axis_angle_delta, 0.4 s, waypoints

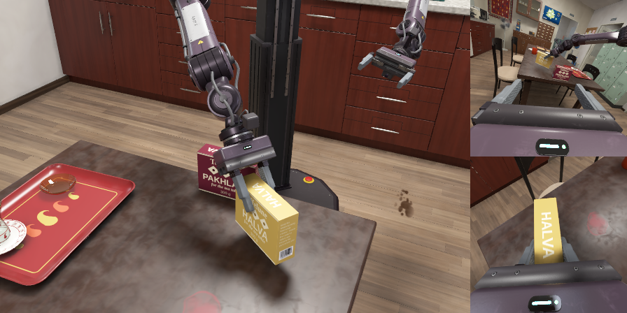R 716 -408 869, 66 12 -74, 18 -98 0, 45. L 378 97 944, 54 -84 -7, -81 -54 21, 110. Camera 1347 -697 1401, -80 30 -53, 34 94 1

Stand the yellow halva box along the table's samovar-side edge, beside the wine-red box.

right position: -5.7 11.1 0.9; rotation: 0.00 0.00 1.00 27.2; gripper: 3.9
left position: 0.0 0.0 0.0; rotation: -0.47 -0.88 -0.06 0.1
